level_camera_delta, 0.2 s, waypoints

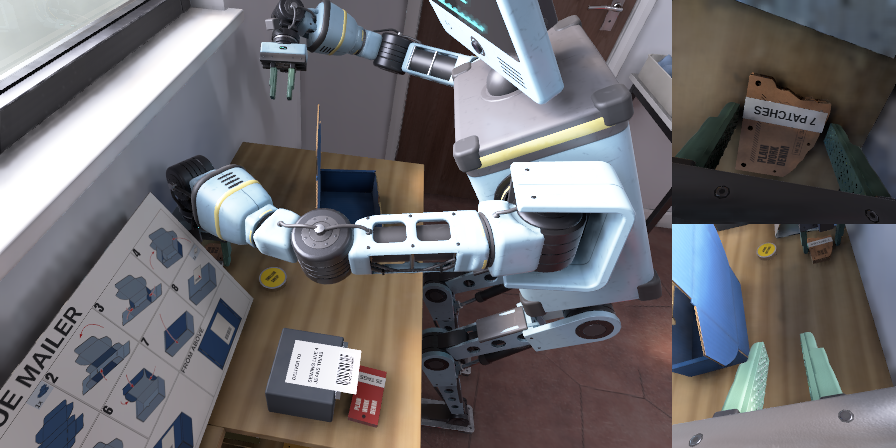R -116 490 960, -4 64 -77, -100 1 6, 30. L -255 703 605, -1 100 -10, -100 0 7, 77. Base. Camera 719, 3 70 72, 100 -4 0

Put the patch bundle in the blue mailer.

R500500500 L500500500500500500496 B500500500
